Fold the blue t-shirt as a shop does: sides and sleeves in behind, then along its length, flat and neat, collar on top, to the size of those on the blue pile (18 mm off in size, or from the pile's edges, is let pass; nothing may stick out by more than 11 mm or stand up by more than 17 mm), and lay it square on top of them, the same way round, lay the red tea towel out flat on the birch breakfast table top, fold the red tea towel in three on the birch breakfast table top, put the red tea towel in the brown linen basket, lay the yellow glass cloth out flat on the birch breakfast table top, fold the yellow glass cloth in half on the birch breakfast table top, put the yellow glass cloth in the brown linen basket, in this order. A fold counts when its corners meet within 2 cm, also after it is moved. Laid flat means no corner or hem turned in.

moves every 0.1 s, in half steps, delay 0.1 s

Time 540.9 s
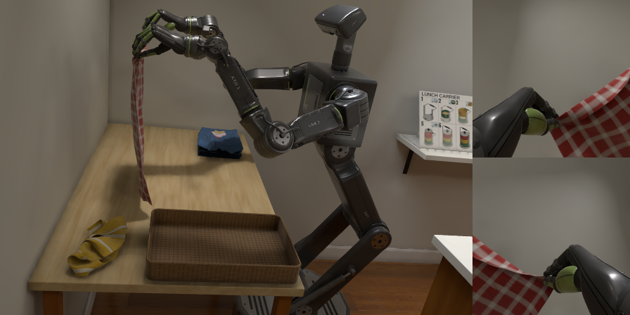C523 R433552619424561477441421482000t515538626i522550625m502549626r488547622l473549610e514595682 L441558552421562505562579497000t514462626i521450626m503448626r487453622l473451610e543601524

hold
hold
hold
hold
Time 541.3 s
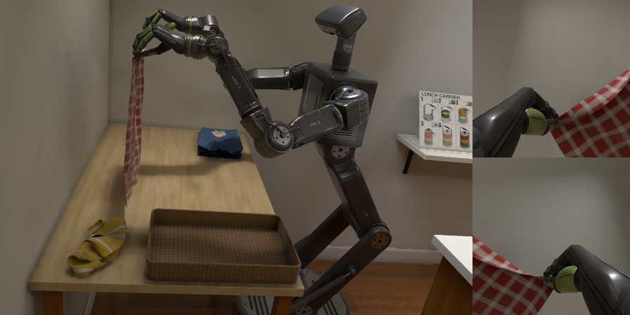C523 R434552619424561477441421482000t515538626i522550625m502549626r488547622l473549610e514595682 L442558552421562505562579497000t514462626i521450626m503448626r487453622l473451610e543601524

hold
hold
hold
hold
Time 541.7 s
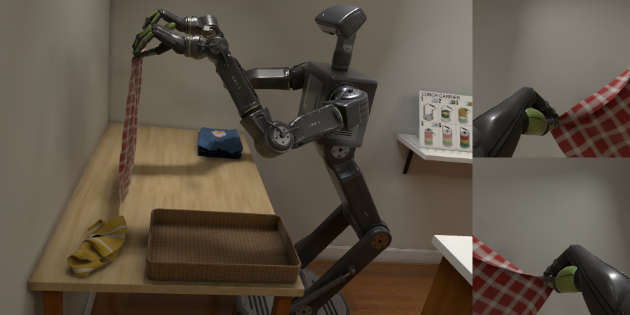C523 R434552619424561477441421482000t515538626i522550625m502549626r488547622l473549610e514595682 L441558552421562505562579497000t514462626i521450626m503448626r487453622l473451610e543601524

hold
hold
hold
hold
